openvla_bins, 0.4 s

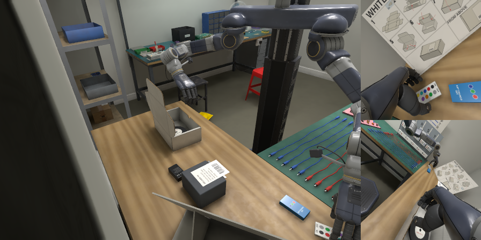R 49 -96 1043, 12 87 48, 58 33 -75, 29, tips 15 25 124, 21 69 126, 4 68 125, -13 69 121, -28 71 109. L 428 295 585, 7 84 54, 47 -50 72, 62, tips 15 -9 125, 21 -85 126, 4 -86 125, -13 -86 122, -28 -88 109. Base. Camera 637, -7 -84 -54

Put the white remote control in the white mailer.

128 128 128 128 128 128 76 128 128 128 128 128 128 128 128 128 128 128 128 128 128 128 130 147 140 128 129 127 164 128 128 128 128 128 128 128 128 128 128 128 128 128 128 128 128 128 128
